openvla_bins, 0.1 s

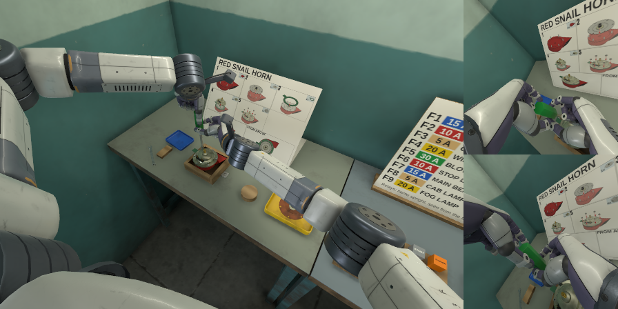R -106 -95 732, -88 -5 46, 37 -69 62, 11, tips 15 30 124, 15 66 125, 7 45 63, -10 43 56, -22 42 51. L -109 -125 703, 0 67 75, 25 72 -65, 24, tips 15 -19 124, 15 -74 126, 6 -43 74, -10 -41 66, -21 -39 59. Base. Head 24 48. Camera 645, 0 -67 -74

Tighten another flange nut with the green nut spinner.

128 128 128 128 128 128 0 128 128 128 128 128 128 128 128 128 128 128 128 128 128 128 128 128 128 127 99 98 64 128 128 128 128 128 128 128 128 128 128 128 128 128 128 128 128 128 128 128 128
